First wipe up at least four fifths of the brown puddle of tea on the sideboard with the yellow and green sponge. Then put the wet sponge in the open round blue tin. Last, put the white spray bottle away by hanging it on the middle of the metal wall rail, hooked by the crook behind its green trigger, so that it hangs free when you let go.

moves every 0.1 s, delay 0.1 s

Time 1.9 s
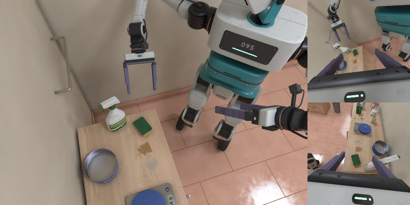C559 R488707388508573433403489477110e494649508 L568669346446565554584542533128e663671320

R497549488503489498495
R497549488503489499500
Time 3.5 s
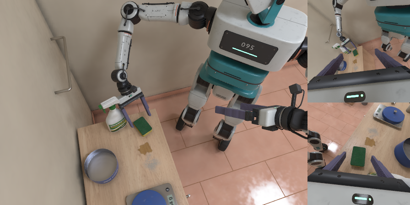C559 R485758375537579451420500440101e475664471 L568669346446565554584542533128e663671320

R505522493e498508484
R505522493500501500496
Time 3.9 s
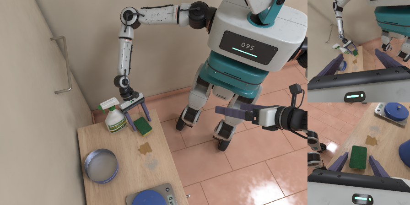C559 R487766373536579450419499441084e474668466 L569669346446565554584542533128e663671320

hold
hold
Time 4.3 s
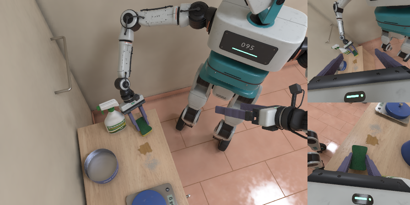C559 R487768372536579451419500441050e474669464 L569669346446565554584542533128e663671320

R502488497500502500500
R505486491500506500500
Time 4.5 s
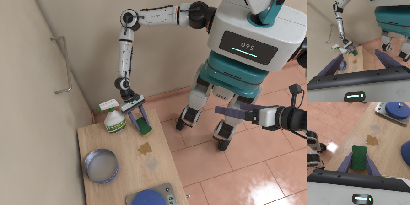C559 R487767372536579450419500441050e474669464 L568669345446565554584542533128e663671320

R508492484500513500500
R510497479500516500500
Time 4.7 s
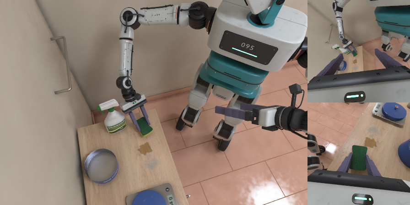C559 R489764369532579448415500447050e474667465 L569669346446565554584542533128e663671320

R511499479500514500500
R510500482500513500500e497490480
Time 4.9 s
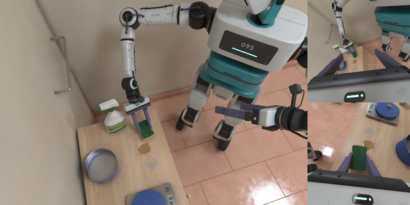C559 R491764364526579445410500457050e474666463 L568669345446565554584542533128e663671320

R508500485500513500500
R508500487500511499500
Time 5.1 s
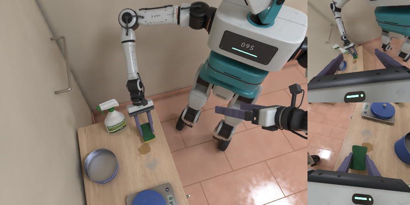C559 R493764361520579442406500466050e473664459 L568669346446565554584542533128e663671320

R508501488500510499500
R507501487500511500500
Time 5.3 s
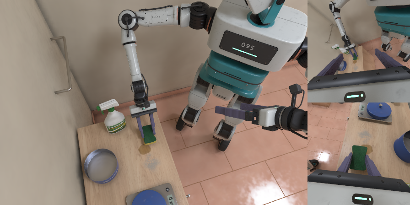C559 R494764358517579441404500472050e473663455 L568669345446565554584542533128e663671320

R508500483500514500500
R510500478500517500500
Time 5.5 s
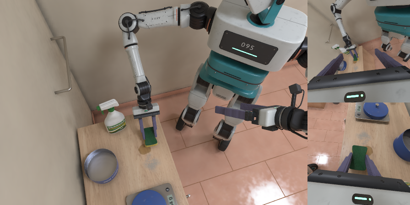C559 R497765355511579440402500482050e473666454 L568669346446565554584542533128e663671320

R511500477500518500500
R511500477499519501500
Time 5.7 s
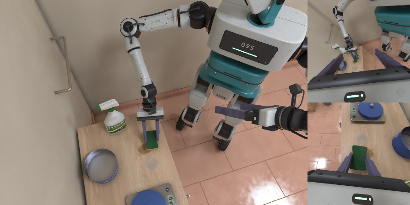C559 R499765350503579439400500495050e474672453 L568669345446565554584542533128e663671320

R510500478499518501500
R510500481499516500500
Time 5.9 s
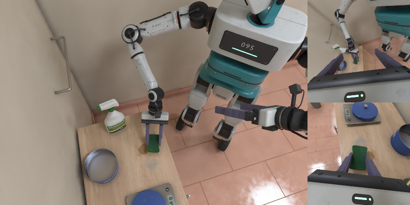C559 R501765346496579439400500506050e476678448 L568669345446565554584542533128e663671320

R506500489500510500500
R502500496500503500500
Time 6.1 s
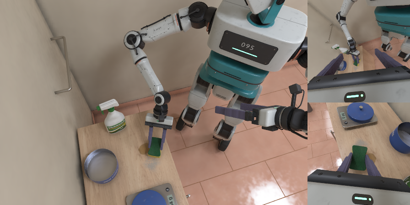C559 R504765341488579440402500520050e478683444 L568669345446565554584542533128e663671320

hold
hold
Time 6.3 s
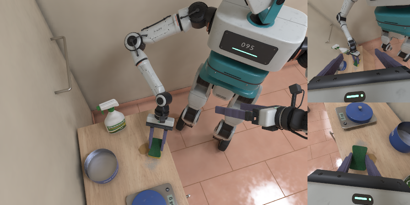C559 R504765340487579440402500521050e479684442 L568669346446565554584542533128e663671320

R500506501
R499512501
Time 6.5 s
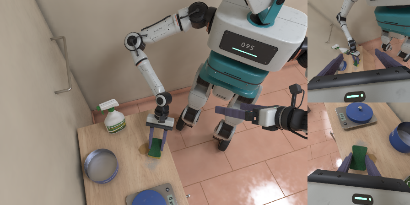C559 R504765340487579440402500521050e479684442 L568669345446565554584542533128e663671320

R495512501
R491509502
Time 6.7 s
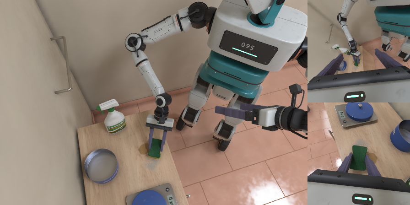C559 R503768341487579440402500521050e479685442 L568669345446565554584542533128e663671320

R486506504
R482504505
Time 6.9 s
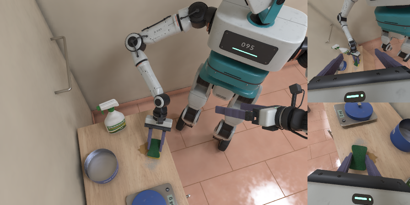C559 R501769341488579439402500521050e479685443 L569669346446565554584542533128e663671320

R479503505
R479503505
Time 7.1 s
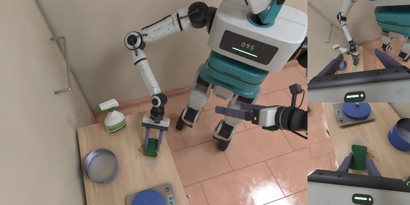C559 R498769342488579439402501520050e479684444 L569669346446565554584542533128e663671320

R480503505
R480503506e496492505
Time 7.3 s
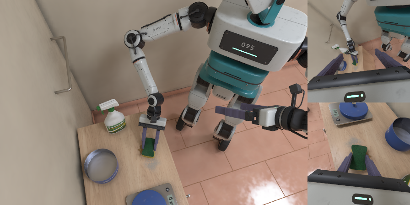C559 R494769342488579439402501521050e478683446 L569669346446565554584542533128e663671320

R480502506e496491504
R479502505
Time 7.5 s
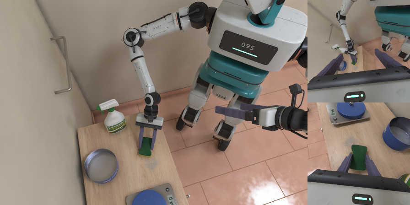C559 R491769343488578439402501520050e477682447 L569669346446565554584542533128e663671320

R480503505
R481501505
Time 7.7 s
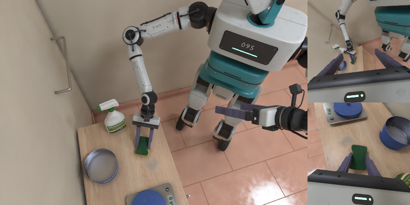C559 R486769344488578439402501520050e477680448 L569669346446565554584542533128e663671320

R485492505
R490481501500502501500
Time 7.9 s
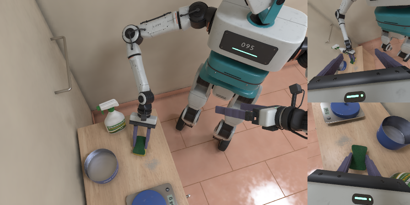C559 R483769345487579440402500521050e476679449 L569669345446565554584542533128e663671320

R493471489499506501500
R490468478499510501500
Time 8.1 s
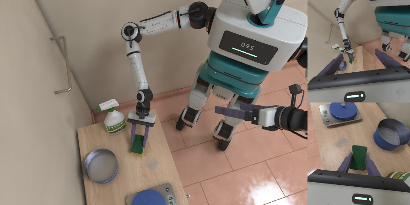C559 R481765345486578439402500522050e475677451 L568669345446565554584542533128e663671320

R481471470498514501500e501496477
R470477468497516501500e503498472
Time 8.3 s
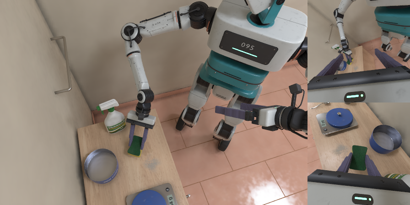C559 R478756339480578440405499532050e475676448 L568669346446565554584542533128e663671320

R462482470497515501500
R456487474498513501500
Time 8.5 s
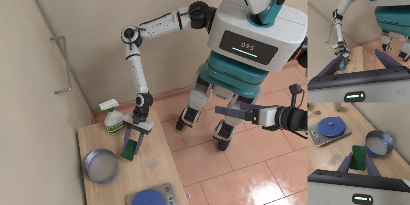C559 R470752332472576441410500543050e476675442 L568669346446565554584542533128e663671320

R452492478498511502500
R451494480498510502500
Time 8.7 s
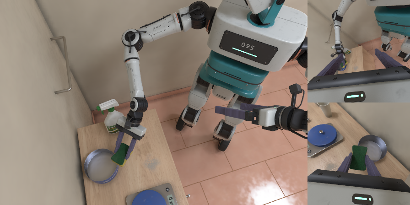C559 R460749326466575444414500551050e477675437 L568669346446565554584542533128e663671320

R453496483498509501500
R457497485498508501500
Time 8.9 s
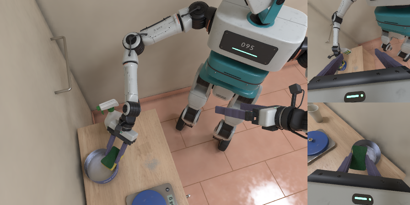C559 R449748322461574445418500558050e478676432 L568669345446565554584542533128e663671320

R467498489499506501500
R479498492499503501500
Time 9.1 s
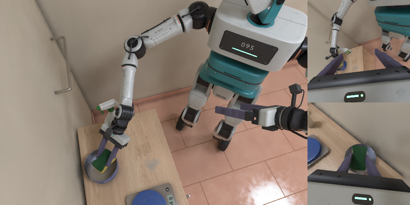C559 R441748319458574447422500562050e480676427 L568669345446565554584542533128e663671320

R489499496
R496500500500501501500
